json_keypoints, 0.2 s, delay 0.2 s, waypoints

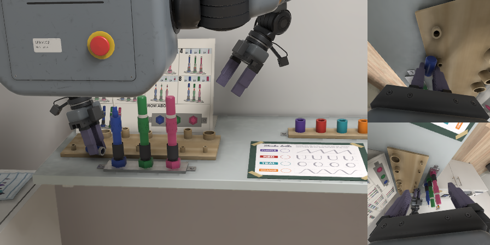R 467 -215 200, -29 54 -79, -88 -48 0, 94. L 418 150 30, -9 -28 -96, 94 -35 1, 23. Base. Camera -1018 -364 621, 93 17 -33, 17 -98 -4
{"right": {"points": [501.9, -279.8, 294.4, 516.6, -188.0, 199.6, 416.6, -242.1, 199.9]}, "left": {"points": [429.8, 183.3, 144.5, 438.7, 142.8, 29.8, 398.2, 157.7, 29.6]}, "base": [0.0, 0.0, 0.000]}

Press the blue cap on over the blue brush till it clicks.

{"left": {"points": [425.2, 186.3, 178.4, 429.9, 136.4, 68.0, 399.8, 153.9, 64.4]}, "base": [0.2, 0.3, -0.001]}
